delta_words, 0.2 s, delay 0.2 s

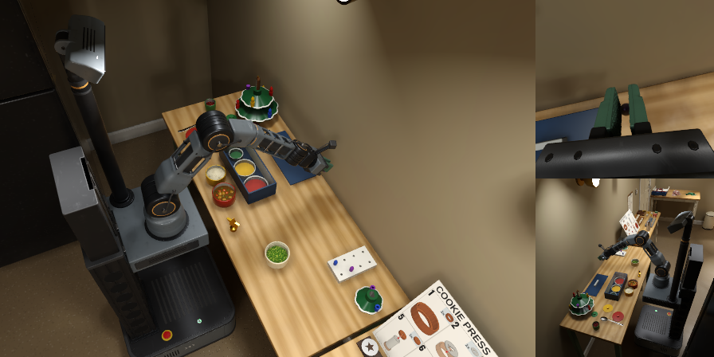R 296 1233 1023, 72 64 26, 37 -3 -93, 13. Base. Camera 1397, 5 79 61, 100 -6 0

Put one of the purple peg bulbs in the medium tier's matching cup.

R left 51 up 15 away 90 tipnear 1 ccw 4 tipright 1 close 5 B500500500
